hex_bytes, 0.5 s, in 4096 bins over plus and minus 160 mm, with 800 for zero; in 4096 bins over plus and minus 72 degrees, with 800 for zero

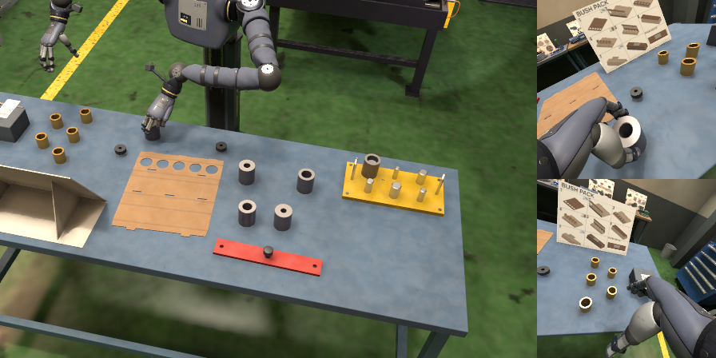R -681 1176 1681, 24 96 -17, -57 0 -82, 96, tips 15 -12 123, 21 106 124, 4 106 125, -13 107 122, -28 104 102. L -357 1318 1514, -29 95 10, 34 0 94, 48, tips 15 -14 124, 24 -76 125, 6 -77 125, -9 -41 57, -21 -40 53. Base. Camera 1371, 4 72 69, 100 -5 0

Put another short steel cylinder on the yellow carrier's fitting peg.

8008008008008008000008008008008008008008008008008008008008008008008FC7F54CF7FE80B7FEA808008008008008008008008008007F47F77FC7FA7F07F1800800800
